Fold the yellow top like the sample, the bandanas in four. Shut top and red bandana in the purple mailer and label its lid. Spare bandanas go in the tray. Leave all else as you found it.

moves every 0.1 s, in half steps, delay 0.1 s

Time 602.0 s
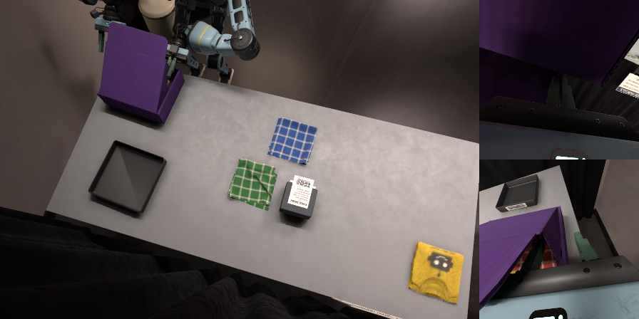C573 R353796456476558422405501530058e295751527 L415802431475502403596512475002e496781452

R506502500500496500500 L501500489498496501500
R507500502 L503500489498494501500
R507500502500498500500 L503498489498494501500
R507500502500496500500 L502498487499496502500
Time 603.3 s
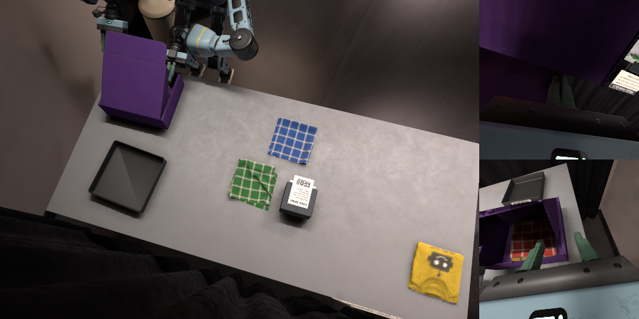C573 R356796457481558421403501524058e295751526 L417802425483502402598512483002e495781452

R484500509
R473498514e477500536
R464496519
R456492519501498502500
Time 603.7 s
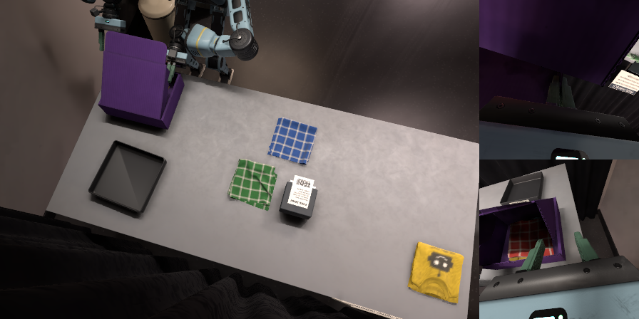C573 R352796458481558421403501524058e292752530 L417802425483502402598512483002e495781452

R448490515503494503500e462536563
R440484507507488509500
R435478500508484512503
R450470492508482514500 L500498500
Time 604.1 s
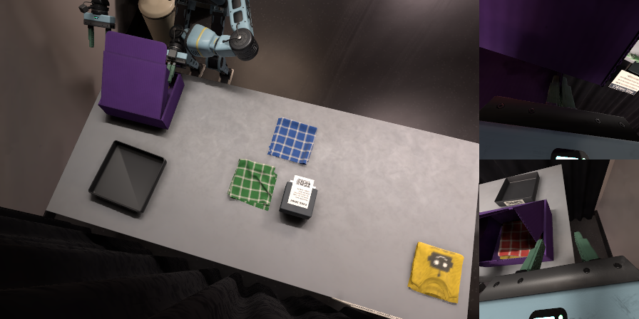C573 R341794462483560422402497520058e285757544 L417802425483502402598512483002e495781452

R467470487509482516500e491508526
R483472484509480516500e498504507
R491476484511480518500e499496498
R496474485511480518500e502494491
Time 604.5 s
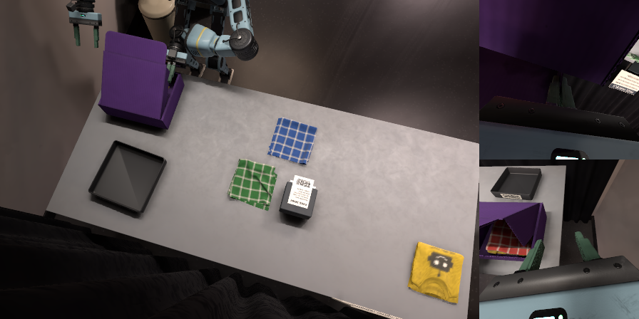C573 R333788459487563424401485505061e282759551 L417802425483502402598512483002e495781452

R498474486511478518500e504496486
R499474488511478518503e504494486
R499474488511478518500
R501474487511480518500
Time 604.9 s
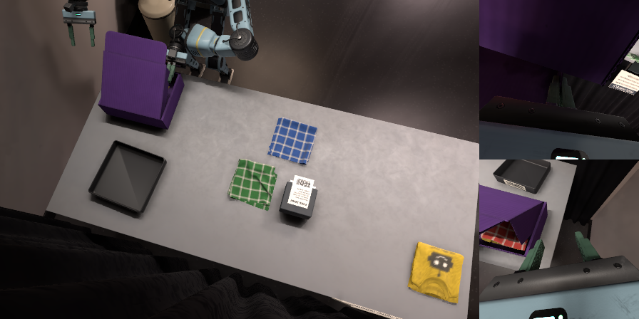C573 R332782456490568428405473487064e283758549 L417802425483502402598512483002e495781452

R501472489509480518500
R502472491509478516500
R502474493511478516500
R505472494511480518503e511494474
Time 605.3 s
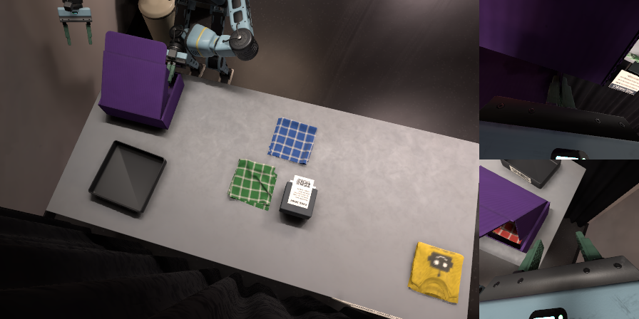C573 R333776454492573432412463470064e285754546 L417802425483502402598512483002e495781452

R509470493511480518504e513496467
R512470492511478518500e516488468
R516466491511478518500
R523466491511480518500
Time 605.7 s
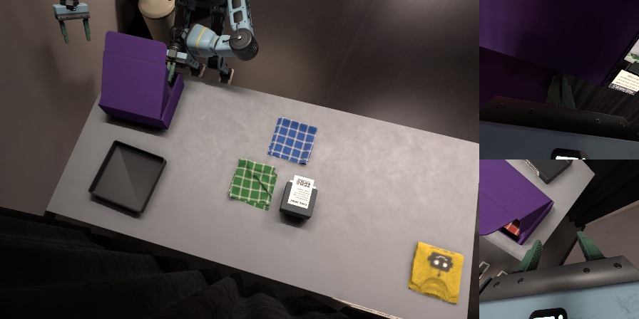C573 R334770453493578437424456453068e288752540 L416802425483502402598512483002e495781452

R526466490511480516504
R530468487511478516500e529478463
R532470487511478518500e532478460
R534478488511480518500
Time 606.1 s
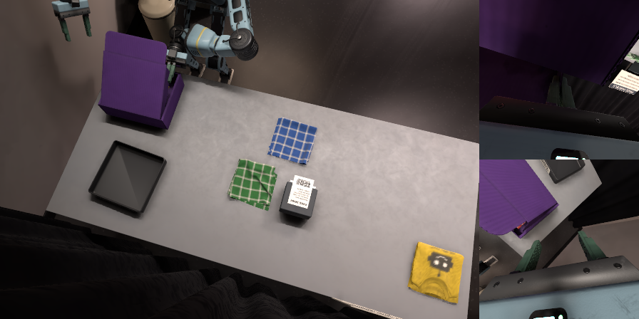C573 R340762451493582443438452438072e293746533 L417802425483502402598512483002e495781452

R536482488509480518504
R540490486509482516500
R544494485508484512500
R549496484507486510500
